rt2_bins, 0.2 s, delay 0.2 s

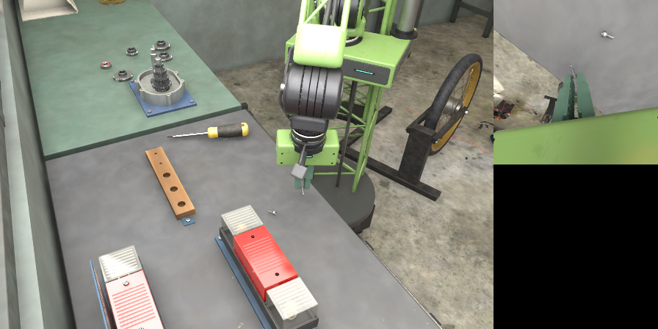R 778 175 963, -10 -4 -99, 45 -89 -1, 7. Base. Camera 1406 381 1566, -68 -36 -64, -47 88 0

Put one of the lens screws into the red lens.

0 144 131 138 119 163 83 255 128 128 128
